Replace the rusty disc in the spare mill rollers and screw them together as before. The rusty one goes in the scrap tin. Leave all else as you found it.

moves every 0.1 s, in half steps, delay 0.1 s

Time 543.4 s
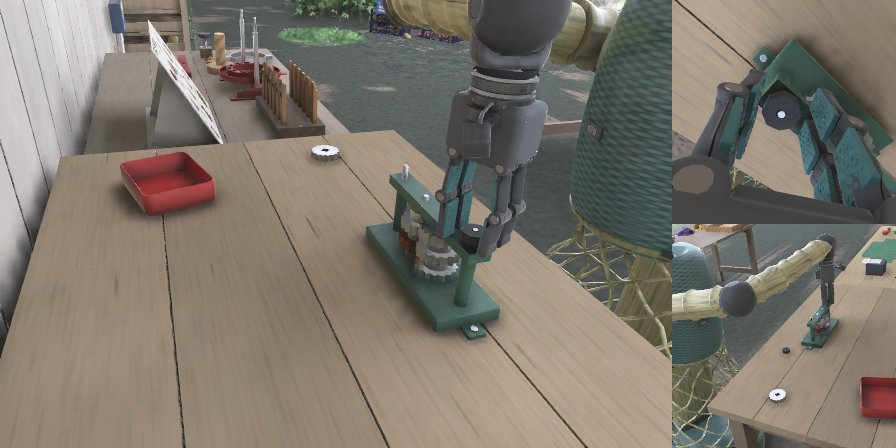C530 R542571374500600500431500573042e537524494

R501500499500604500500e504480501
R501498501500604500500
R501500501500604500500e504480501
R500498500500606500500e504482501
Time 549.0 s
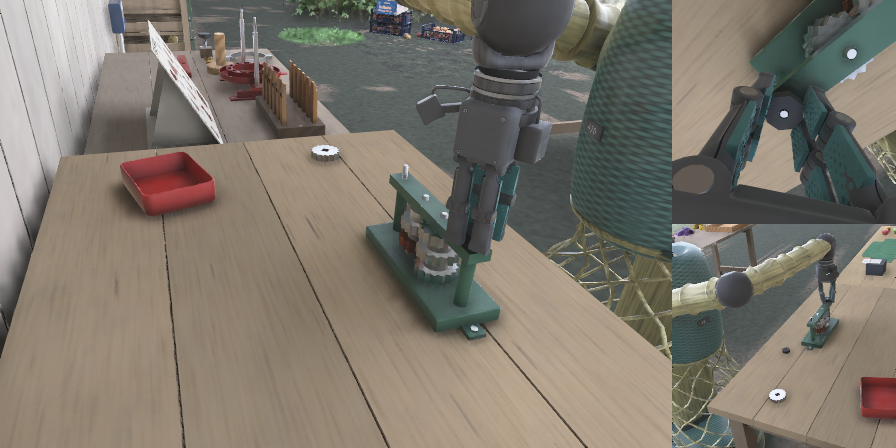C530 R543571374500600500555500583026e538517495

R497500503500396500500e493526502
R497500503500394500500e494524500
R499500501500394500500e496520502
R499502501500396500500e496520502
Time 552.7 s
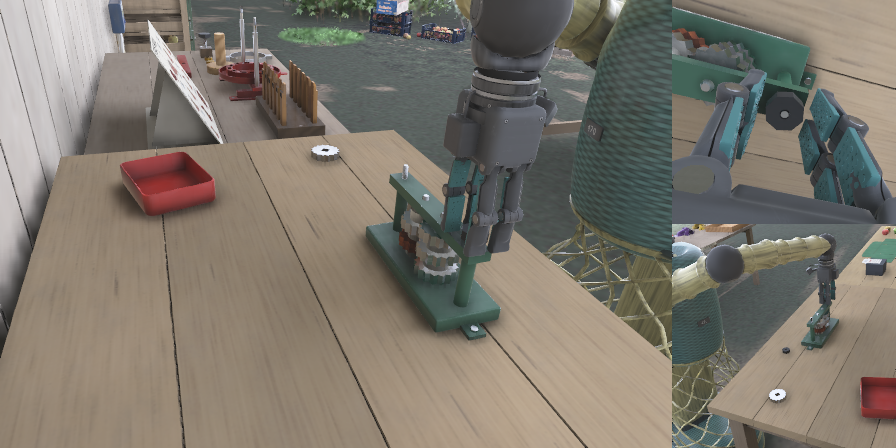C530 R542571374500600500518500402042e547496493

R501502499500606497500e524462492
R501498499500604500500e525462491
R500498500500604500500
R501498501500604500500e532458486
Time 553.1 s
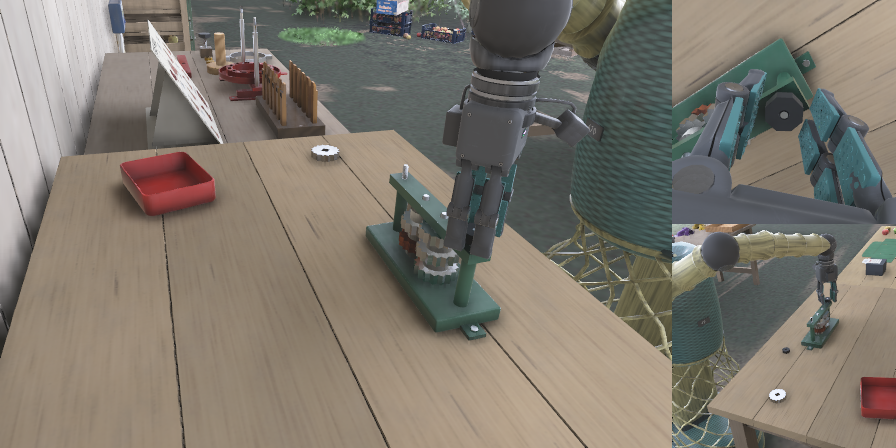C530 R542571374500600500443500418042e552488491

R500498500500604500500
R500500500500592500500e532464486
R500500500500552500500
R500500500500516500500
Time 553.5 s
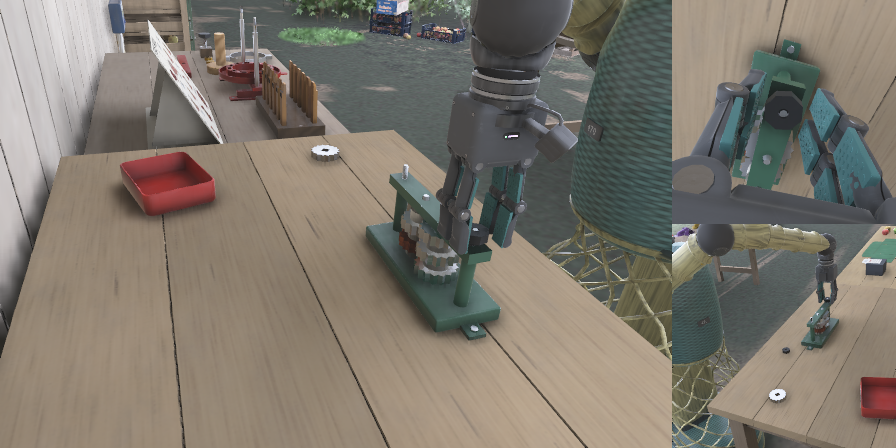C530 R542571374500600500402500479042e559478488

hold
hold
R501500501500500500460
R501500501500500500460
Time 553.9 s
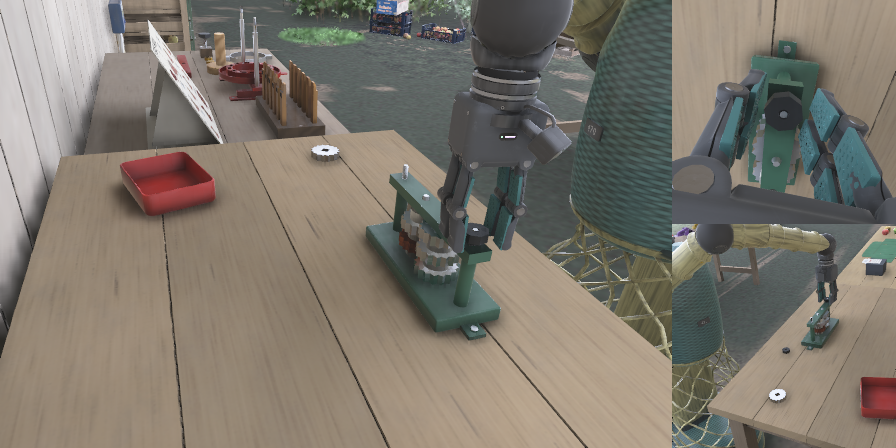C530 R542571374500600500401500486042e560478488

R500500500500500500463
hold
R500498500500486500500
R500498500500446500500e479522511
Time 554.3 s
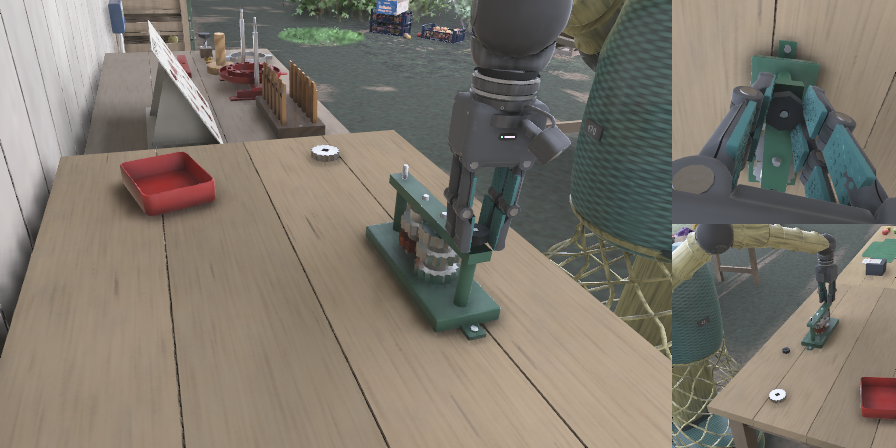C530 R542571374500600500401500487026e560478488

R500498500500412500500e466538515
R500498500500398500500e462544517
R500498500499396499500
R500498500499396499500e468544514
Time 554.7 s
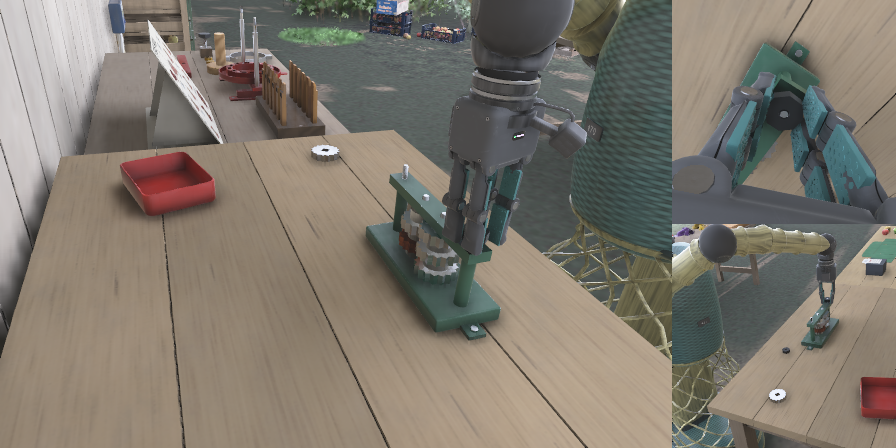C530 R542571374500600500423500436026e554484490

R500498500499396499500e469546512
R500500500499396499500e472544512
R501500501499394499500e475542509
R501500501499394499500e475544509
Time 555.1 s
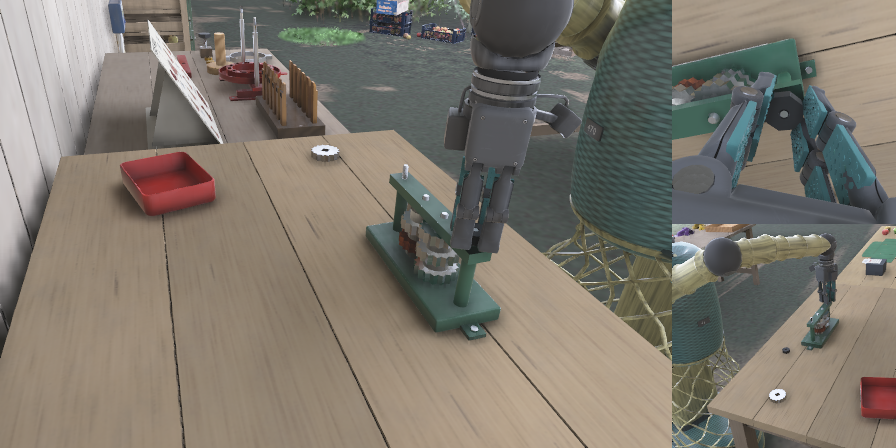C530 R542571374500600500490500400026e548493493

R501500501499396499500e478542509
R500500503499396499500e479540508
R500500503499396499500e482538508
R500500503499396499500e483538506
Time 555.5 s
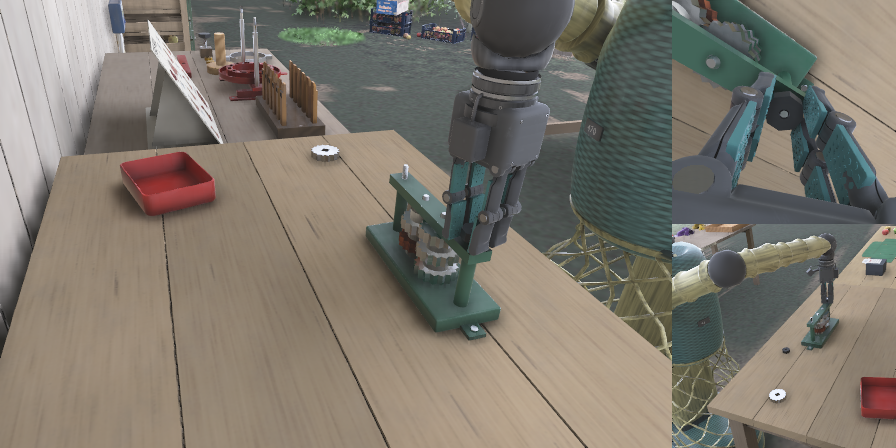C530 R542571374500600500564500423026e544502494

R500500503499396499500e485536505
R499500501499394499500e486534503
R499500501499394499500e487534505
R499500501499396499500e489532503
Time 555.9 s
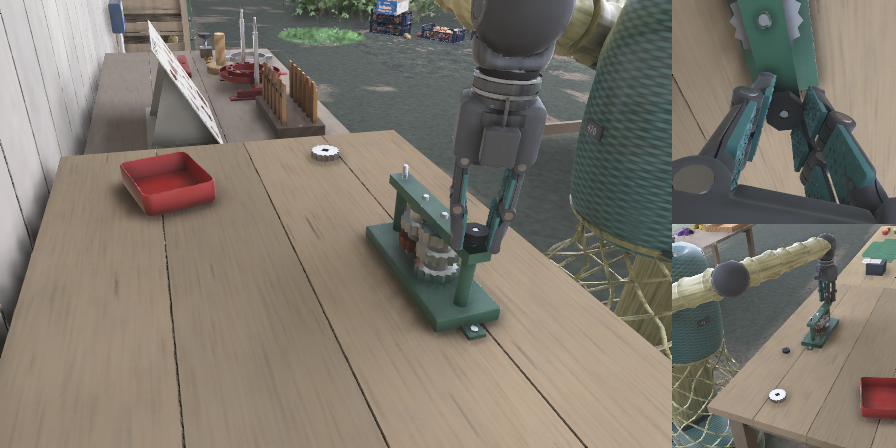C530 R543571374500600500600500491026e541509494

R497500503500396500500e489532503
R497500503500396500500
R497500503500396500500e492528503
R497500503500396500500
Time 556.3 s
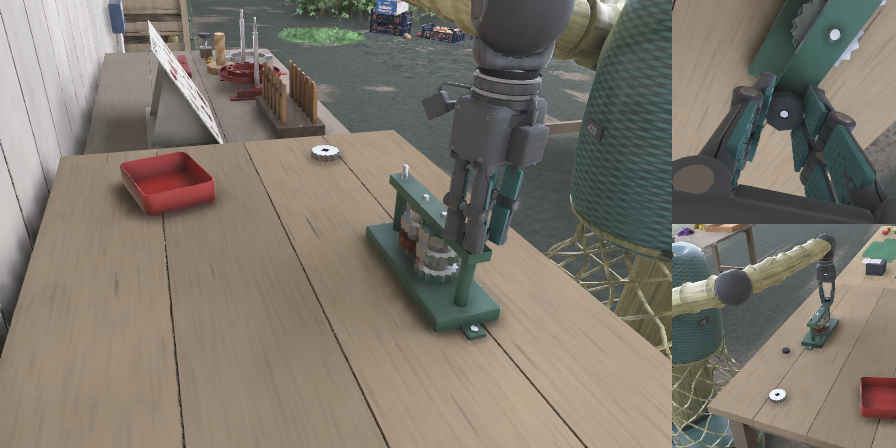C530 R543571374500600500577500564026e539515495

R497500503500394500500e494522500
R497500503500394500500e493528502
R496500502500396500500
R496500502500396500500e496520499
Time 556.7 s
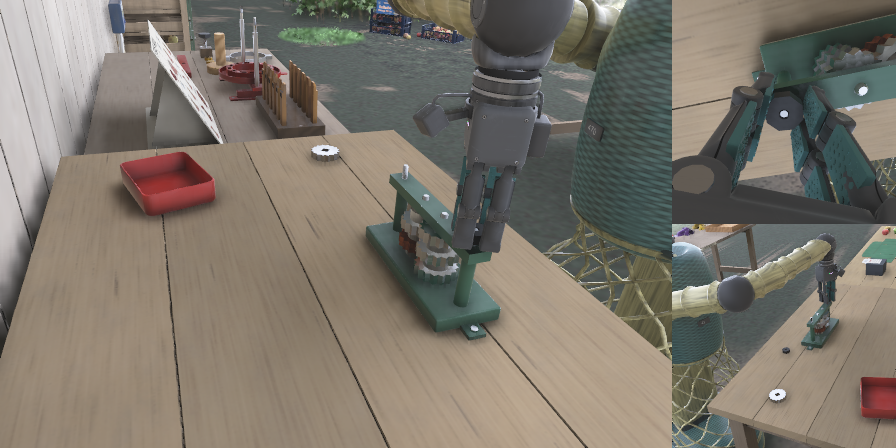C530 R543571374500600500519500598026e537521494

R496500502499396501500e494522500
R496500502499396501500e496520502
R499498501499408501500
R500490500500448500500
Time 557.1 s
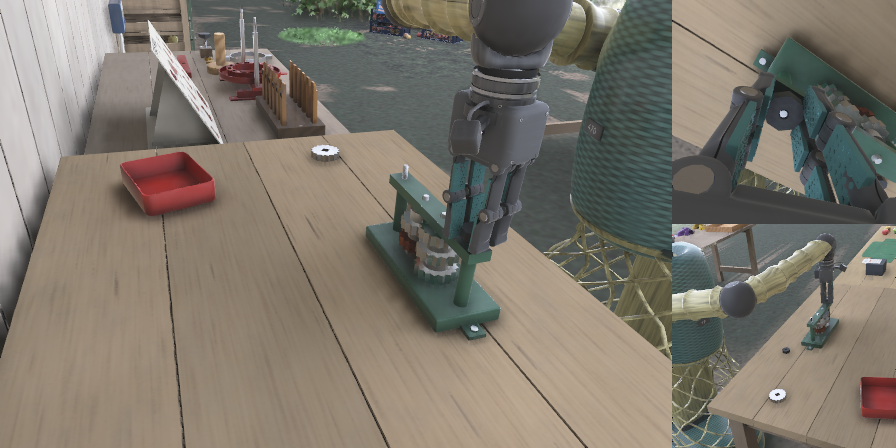C530 R543571374501600500436501577026e536525494

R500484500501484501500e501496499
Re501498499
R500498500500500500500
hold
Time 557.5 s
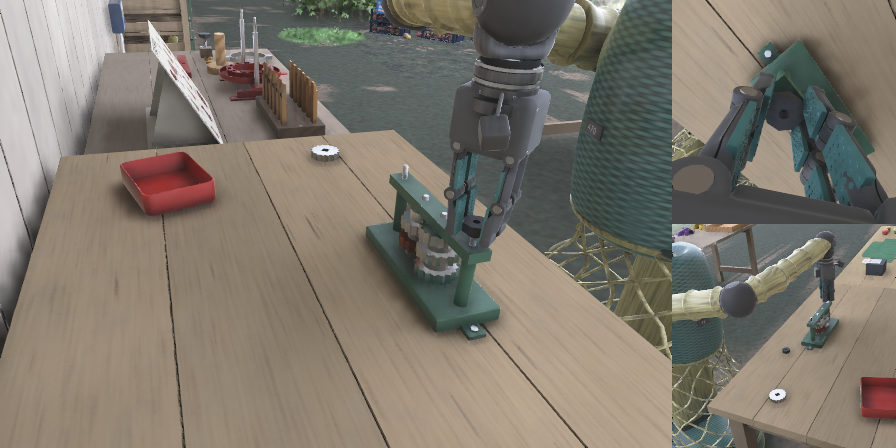C530 R543569374500600500420500560026e537525494

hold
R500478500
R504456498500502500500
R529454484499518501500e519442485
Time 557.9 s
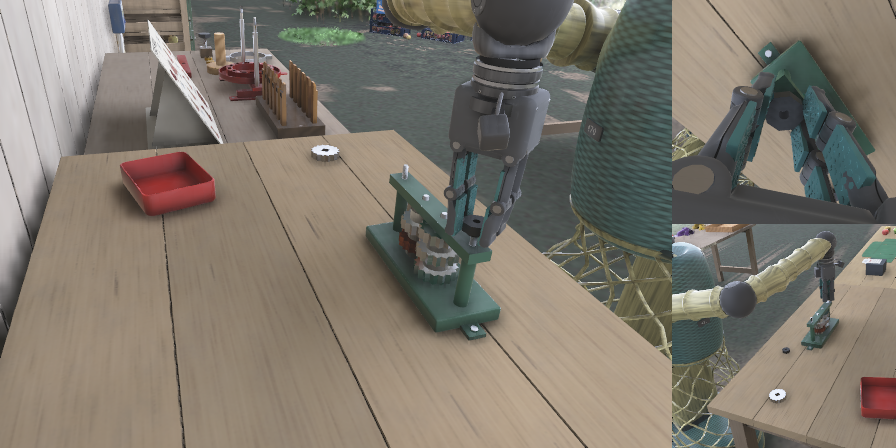C530 R543568374500600500420500560026e537524494

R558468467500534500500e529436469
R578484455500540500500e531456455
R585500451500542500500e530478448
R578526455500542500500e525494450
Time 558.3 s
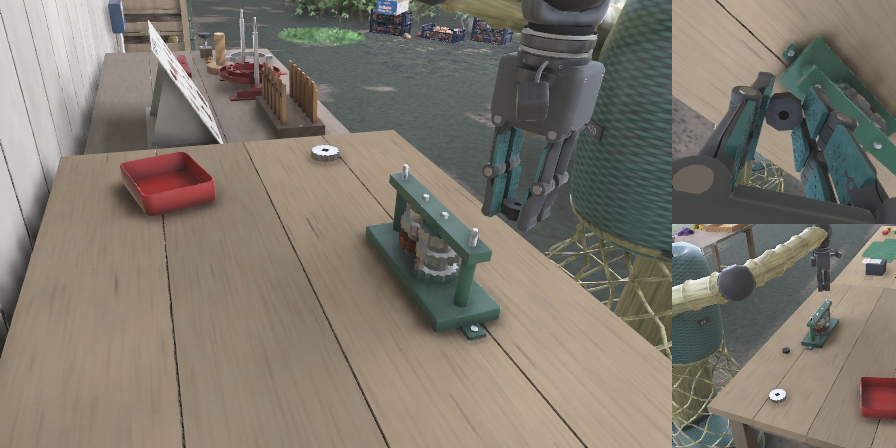C530 R553560368500600500434500575028e542513488

R568548463499542499500e519506457
R547572473499542499500e508522471
R524588487499542499500e498534482
R507596496499542499500e493536493
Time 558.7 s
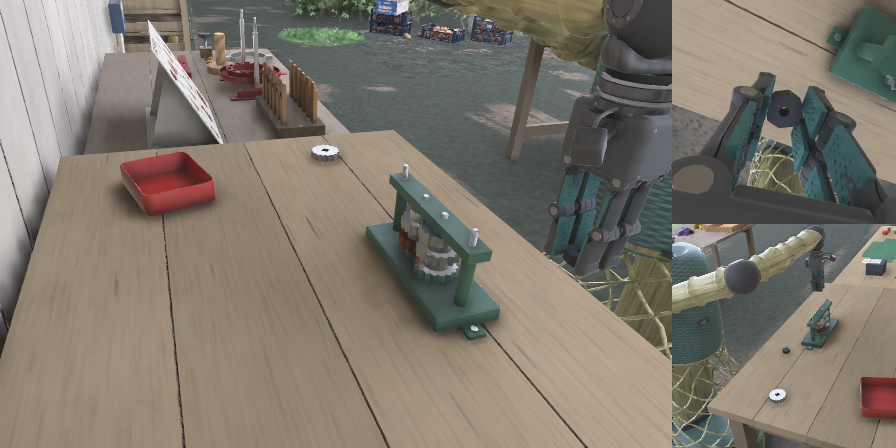C530 R567568360500600500458500591027e546514479

R503596500500542500500e493536496
R500586500500538500500e494532495
R500572500500530500500e491542497
R501550501500518500500e491544497
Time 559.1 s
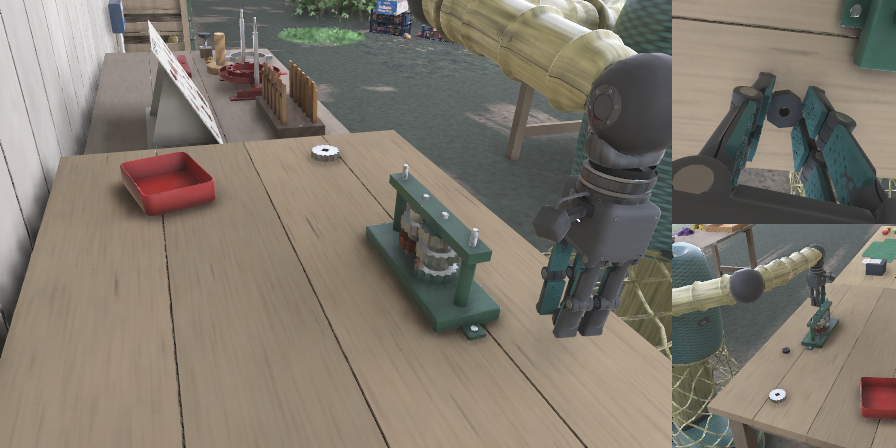C530 R568588359500600500488500599026e545521477

R501532501
R500514500
hold
hold
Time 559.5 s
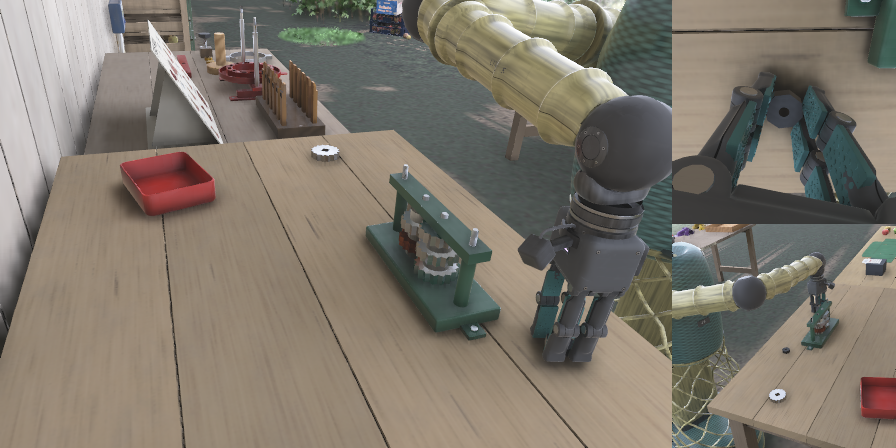C530 R568598359500600500499500600026e544527477

R500506500500500500515
hold
hold
hold
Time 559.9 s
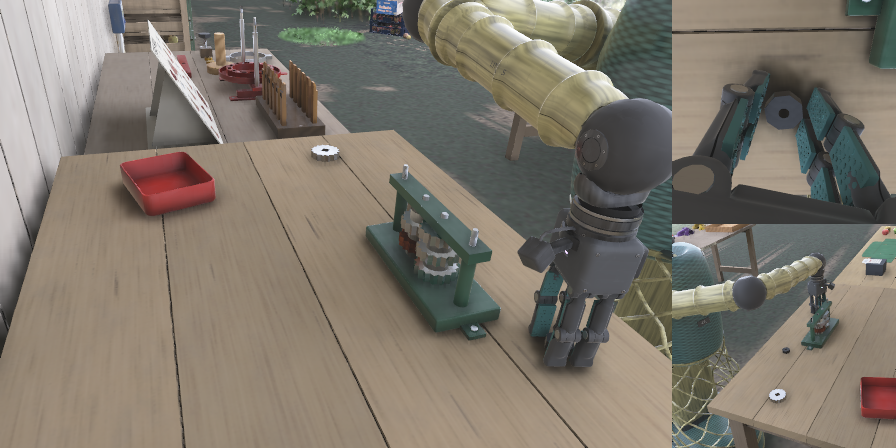C530 R568599359500600500499500600042e544527476

R500484500499506499500
R500460500500518500500
R500432500500532500500e507458504
R501408501500544500500e509450505
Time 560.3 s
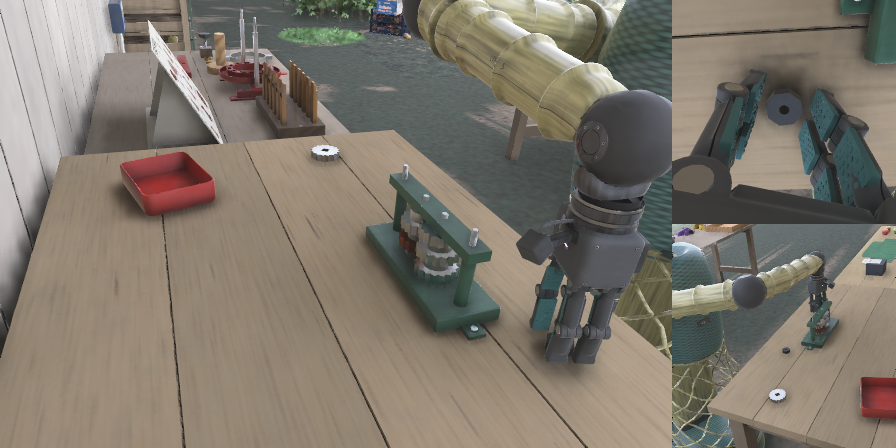C530 R568595359500600500506500600042e544525477

R496400504500550500500e510444510
R489400512500550500500e509440517
R474414530500550500505e500446535
R455436551500550500500e488456557
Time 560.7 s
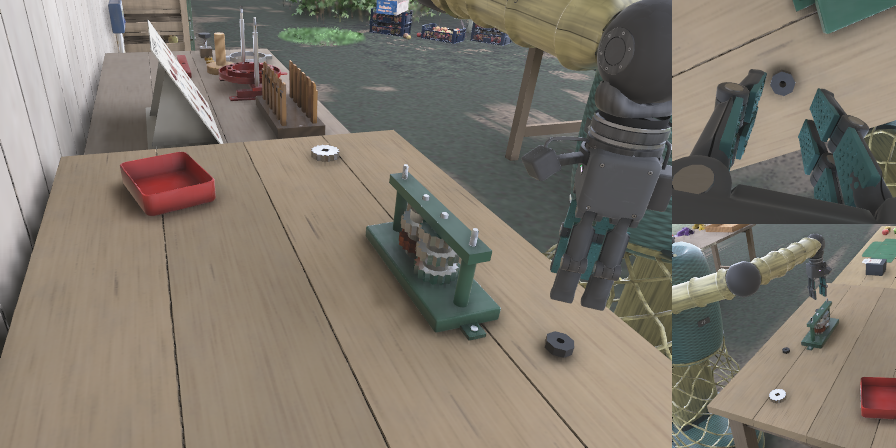C530 R567574360500600500540500592042e546513479

R440464567501550499500e479470569
R433484574501550499500e475478579
R431498576501550499500e476484581
R430500577500550500500e478488578
